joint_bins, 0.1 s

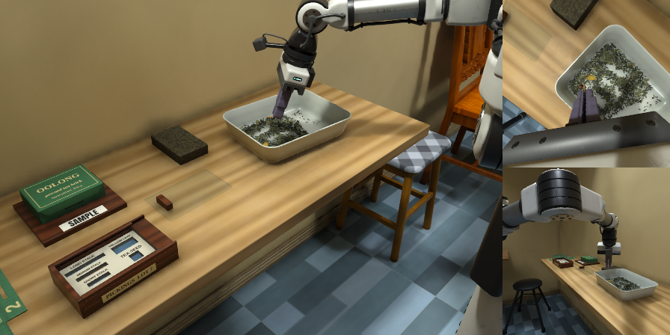R joints 52 101 -94 108 -77 66 -13, 745 73 887, 12 26 -96, 92 -39 1, 3. Torso joints 595. Base. Camera -69 535 1375, 74 -36 -57, -44 -90 -1

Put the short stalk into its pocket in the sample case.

118 130 128 132 127 129 134 11 128 128 128 128
